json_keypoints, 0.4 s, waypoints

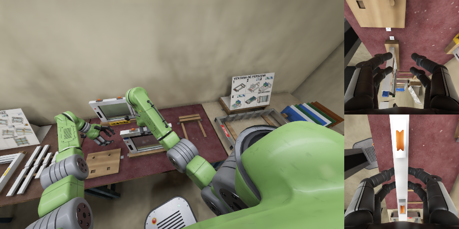R 521 -64 286, 0 0 -100, 97 -25 0, 19, tips 18 -18 146, 18 18 146, -18 18 146, -18 -18 146. L 630 166 189, -13 -48 -87, 97 -26 0, 40, tips 18 28 147, 18 -28 146, -18 -29 146, -18 28 147. Base. Camera 106 -33 861, 60 -29 -75, -43 -90 0
{"right": {"points": [521.3, -63.5, 406.5, 502.3, -58.7, 286.5, 540.5, -68.7, 286.5], "thumb": [18.4, -17.9, 145.6], "index": [18.4, 17.6, 145.9], "middle": [-18.4, 17.8, 145.9], "ring": [-18.4, -17.8, 145.7]}, "left": {"points": [645.0, 224.6, 292.8, 658.7, 158.8, 189.0, 600.7, 174.2, 189.0], "thumb": [18.2, 28.1, 146.9], "index": [18.4, -28.0, 146.4], "middle": [-18.4, -28.6, 146.4], "ring": [-18.4, 28.1, 146.7]}, "base": [0.0, 0.0, 0.000]}

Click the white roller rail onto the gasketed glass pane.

{"right": {"points": [517.9, -61.8, 400.5, 505.6, -58.8, 280.5, 529.9, -65.1, 280.5], "thumb": [18.4, 3.1, 135.7], "index": [18.4, -16.3, 127.0], "middle": [-18.4, -12.6, 130.4], "ring": [-18.4, 12.7, 130.2]}, "left": {"points": [645.4, 224.2, 293.4, 659.1, 158.7, 189.2, 600.4, 174.4, 189.3], "index": [18.4, -28.1, 146.4], "middle": [-18.4, -28.1, 146.4], "ring": [-18.4, 28.3, 146.7]}, "base": [0.1, 0.0, 0.000]}
